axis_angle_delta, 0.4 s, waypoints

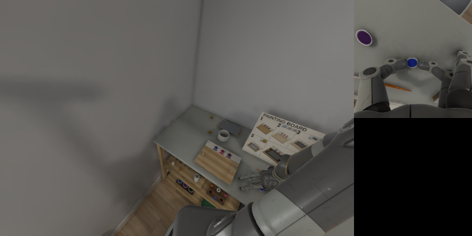R 338 -289 9, 0 3 -100, 13 99 3, 21, tips 0 -25 158, 30 108 170, 0 20 160, -30 108 170. Base. Camera 23 166 808, 73 9 -68, 12 -99 0

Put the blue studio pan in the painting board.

position: 0.3 0.3 2.2; rotation: -0.86 0.01 -0.51 0.1; gripper: 0.6; thumb: 0.0 0.3 -0.1; index: 0.0 -0.8 0.4; middle: 0.0 -0.5 -0.2; ring: 0.0 -0.8 0.4
base: 0.0 0.0 0.0
